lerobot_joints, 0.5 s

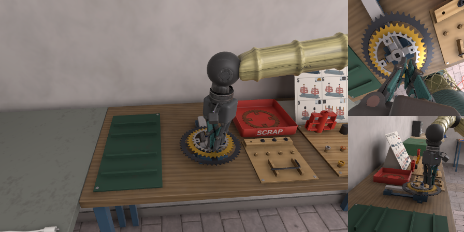R joints 128 32 67 110 119 79 -57, 643 -32 95, 1 1 -100, -81 -59 -1, 8. Torso joints 431. Camera 119 229 558, 81 -20 -55, -25 -97 -2
{"j1.pos": 127.8, "j2.pos": 31.6, "j3.pos": 67.2, "j4.pos": 110.2, "j5.pos": 119.4, "j6.pos": 78.6, "j7.pos": -56.6, "grip.pos": 7, "t1.pos": 430.9}

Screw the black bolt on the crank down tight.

{"j1.pos": 136.3, "j2.pos": 28.5, "j3.pos": 57.4, "j4.pos": 112.2, "j5.pos": 125.5, "j6.pos": 71.3, "j7.pos": 1.7, "grip.pos": 0, "t1.pos": 430.7}
